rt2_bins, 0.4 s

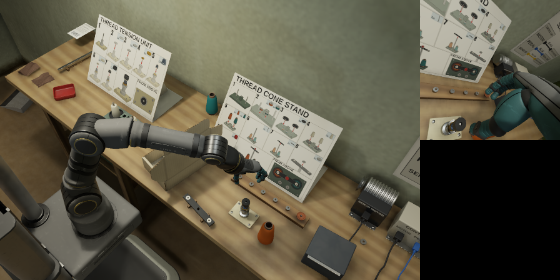R 398 -368 202, 0 0 -100, 76 -66 0, 52, tips 12 7 105, 20 71 106, 6 72 105. Base. Camera -126 -649 1108, 49 40 -78, 63 -77 0

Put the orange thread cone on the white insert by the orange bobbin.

0 110 70 96 128 130 118 89 128 128 128 128 128 128 128 128 128 128 128 128
